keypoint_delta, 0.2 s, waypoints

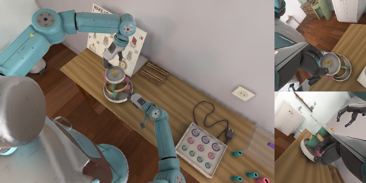R -23 811 372, -31 88 36, -58 -47 67, 21, tips 15 29 124, 24 65 126, 6 64 125. L -107 624 504, 12 98 13, 81 -17 55, 44, tips 16 -17 124, 24 -76 126, 6 -76 125. Base. Camera 923, 1 88 47, 100 -1 0

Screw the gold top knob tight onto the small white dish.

R501499499502502497496498502t500499500i500500500m500500500 L497486496511489512520499519t500500500i500500500 B500500500
